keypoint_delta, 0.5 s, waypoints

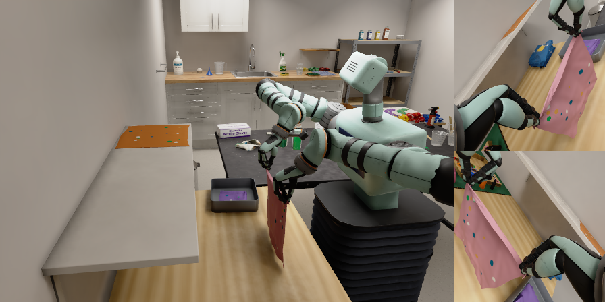R 146 466 980, 4 100 2, -94 5 -35, 0, tips 11 37 105, 18 38 104, 2 40 106. L 170 466 771, 6 100 -1, 97 -6 -23, 0, tips 11 -32 105, 18 -37 104, 5 -39 106. Base. Camera 1504, 0 38 92, 100 0 0

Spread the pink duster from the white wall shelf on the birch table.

R476523497495501499495500499t504521491i497489494m503491495 L477523496494501503494500501t504475490i498511495m499509495
